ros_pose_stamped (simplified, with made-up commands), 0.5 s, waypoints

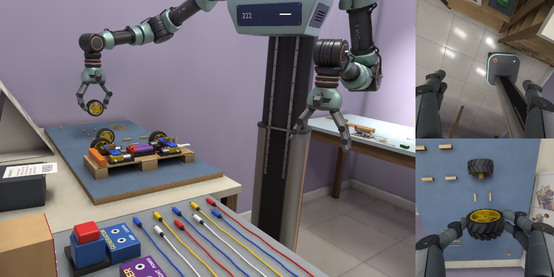R 386 -573 150, 0 0 -100, 94 -33 0, 58, tips 0 -36 145, 12 38 146, -12 38 147. L 256 253 148, 0 0 -100, 0 -100 0, 126, tips 0 75 145, 12 -74 147, -12 -74 147. Base. Camera 1135 503 379, -78 -56 -27, -59 81 4
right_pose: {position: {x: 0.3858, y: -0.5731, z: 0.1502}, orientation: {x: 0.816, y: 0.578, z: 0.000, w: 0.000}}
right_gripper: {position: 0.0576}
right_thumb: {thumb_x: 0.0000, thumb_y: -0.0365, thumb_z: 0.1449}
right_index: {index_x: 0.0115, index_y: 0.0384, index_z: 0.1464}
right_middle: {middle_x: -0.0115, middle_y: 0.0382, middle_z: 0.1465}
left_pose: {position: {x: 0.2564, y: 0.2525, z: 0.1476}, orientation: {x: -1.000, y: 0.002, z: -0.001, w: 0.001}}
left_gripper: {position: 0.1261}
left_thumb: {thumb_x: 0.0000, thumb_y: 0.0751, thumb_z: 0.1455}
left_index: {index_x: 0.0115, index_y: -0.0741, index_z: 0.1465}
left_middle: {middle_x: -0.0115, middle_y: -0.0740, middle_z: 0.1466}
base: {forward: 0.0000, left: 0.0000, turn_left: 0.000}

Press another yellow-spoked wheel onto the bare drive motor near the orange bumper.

right_pose: {position: {x: 0.4802, y: -0.3922, z: 0.1494}, orientation: {x: 0.816, y: 0.578, z: 0.000, w: -0.001}}
right_gripper: {position: 0.0432}
right_thumb: {thumb_x: 0.0000, thumb_y: -0.0042, thumb_z: 0.1343}
right_index: {index_x: 0.0115, index_y: 0.0105, index_z: 0.1404}
right_middle: {middle_x: -0.0115, middle_y: 0.0103, middle_z: 0.1405}
left_pose: {position: {x: 0.2572, y: 0.2531, z: 0.1474}, orientation: {x: -1.000, y: 0.002, z: -0.001, w: 0.001}}
base: {forward: 0.0000, left: -0.0001, turn_left: 0.000}
